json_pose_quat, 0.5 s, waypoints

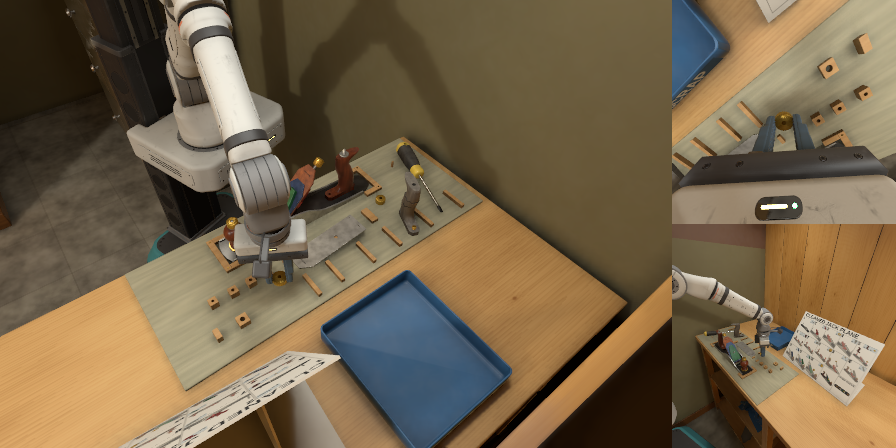R 560 -287 867, 1 3 -100, -76 -65 -3, 24. Camera 894 -594 1510, -38 54 -75, 81 58 1
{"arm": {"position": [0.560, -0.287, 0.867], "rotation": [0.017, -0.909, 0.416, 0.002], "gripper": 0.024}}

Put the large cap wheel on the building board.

{"arm": {"position": [0.561, -0.287, 0.847], "rotation": [0.000, -0.914, 0.407, 0.000], "gripper": 0.019}}
